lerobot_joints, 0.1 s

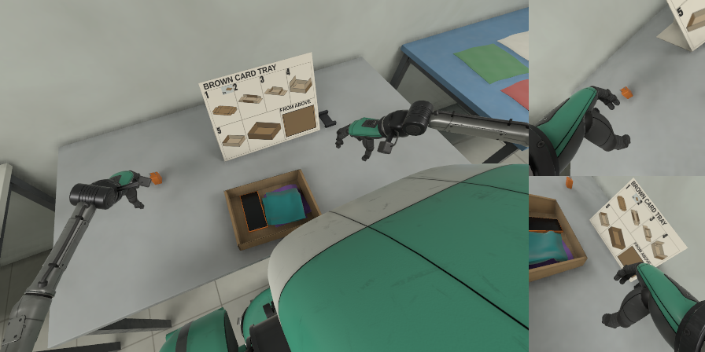R joints 43 96 -54 128 76 -39 14, 402 -305 974, 0 0 -100, 91 42 0, 72, tips 15 4 124, 24 90 125, 6 90 125, -10 40 66, -21 39 60. L joints 65 69 -72 95 64 -49 27, 553 348 941, -1 0 -100, -100 9 1, 63, tips 15 -9 124, 23 -88 125, 6 -86 125, -10 -40 67, -22 -39 59. Torso joints 315. Base. Camera 80 112 1601, 48 -18 -86, -40 -91 -4
{"right_j1.pos": 42.9, "right_j2.pos": 96.4, "right_j3.pos": -54.4, "right_j4.pos": 127.9, "right_j5.pos": 76.5, "right_j6.pos": -39.3, "right_j7.pos": 13.7, "right_grip.pos": 74, "right_thumb_x.pos": 14.8, "right_thumb_y.pos": 3.6, "right_thumb_z.pos": 124.4, "right_index_x.pos": 23.7, "right_index_y.pos": 89.7, "right_index_z.pos": 125.3, "right_middle_x.pos": 6.4, "right_middle_y.pos": 90.4, "right_middle_z.pos": 125.3, "right_ring_x.pos": -9.7, "right_ring_y.pos": 40.2, "right_ring_z.pos": 65.7, "right_little_x.pos": -20.9, "right_little_y.pos": 38.7, "right_little_z.pos": 59.7, "left_j1.pos": 65.3, "left_j2.pos": 69.2, "left_j3.pos": -71.8, "left_j4.pos": 95.2, "left_j5.pos": 64.2, "left_j6.pos": -49.0, "left_j7.pos": 26.6, "left_grip.pos": 65, "left_thumb_x.pos": 14.9, "left_thumb_y.pos": -9.0, "left_thumb_z.pos": 124.2, "left_index_x.pos": 23.3, "left_index_y.pos": -87.6, "left_index_z.pos": 125.5, "left_middle_x.pos": 6.1, "left_middle_y.pos": -85.8, "left_middle_z.pos": 125.1, "left_ring_x.pos": -9.6, "left_ring_y.pos": -39.8, "left_ring_z.pos": 66.6, "left_little_x.pos": -21.6, "left_little_y.pos": -39.0, "left_little_z.pos": 59.5, "t1.pos": 314.7, "forward.pos": 0.0, "left.pos": 0.0, "turn_left.pos": 0.0}

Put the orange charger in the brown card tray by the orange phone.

{"right_j1.pos": 42.9, "right_j2.pos": 96.4, "right_j3.pos": -54.4, "right_j4.pos": 127.8, "right_j5.pos": 76.5, "right_j6.pos": -39.2, "right_j7.pos": 13.7, "right_grip.pos": 75, "right_thumb_x.pos": 15.0, "right_thumb_y.pos": 2.9, "right_thumb_z.pos": 124.5, "right_index_x.pos": 23.8, "right_index_y.pos": 89.6, "right_index_z.pos": 125.4, "right_middle_x.pos": 6.5, "right_middle_y.pos": 89.8, "right_middle_z.pos": 125.2, "right_ring_x.pos": -9.7, "right_ring_y.pos": 40.2, "right_ring_z.pos": 65.7, "right_little_x.pos": -20.7, "right_little_y.pos": 38.6, "right_little_z.pos": 59.7, "left_j1.pos": 67.4, "left_j2.pos": 60.4, "left_j3.pos": -73.4, "left_j4.pos": 83.6, "left_j5.pos": 65.3, "left_j6.pos": -46.8, "left_j7.pos": 21.3, "left_grip.pos": 62, "left_thumb_x.pos": 14.9, "left_thumb_y.pos": -12.0, "left_thumb_z.pos": 124.2, "left_index_x.pos": 23.3, "left_index_y.pos": -86.6, "left_index_z.pos": 125.5, "left_middle_x.pos": 6.1, "left_middle_y.pos": -84.3, "left_middle_z.pos": 125.1, "left_ring_x.pos": -9.7, "left_ring_y.pos": -39.9, "left_ring_z.pos": 66.6, "left_little_x.pos": -20.5, "left_little_y.pos": -39.0, "left_little_z.pos": 59.6, "t1.pos": 315.0, "forward.pos": 0.0, "left.pos": -0.1, "turn_left.pos": 0.0}
